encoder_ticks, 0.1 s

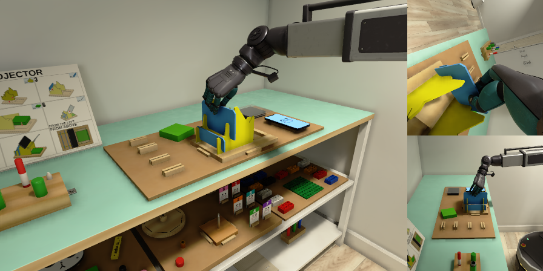R joints 20 85 118 38 -64 -111, 722 -138 902, 43 -22 -88, 34 94 -6, 0, tips 15 40 122, 21 55 121, 5 54 122, -12 54 119, -27 52 107. Torso joints 642. Base. Camera 351 541 1147, 48 -78 -39, -86 -51 -3
2275,3017,118,2486,1325,782,0,15,40,122,21,55,121,5,54,122,-12,54,119,-27,52,107,642,0,0,2048

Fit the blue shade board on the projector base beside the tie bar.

2276,3011,118,2488,1329,777,0,16,51,117,20,48,119,5,50,120,-12,54,119,-27,52,107,642,0,0,2048
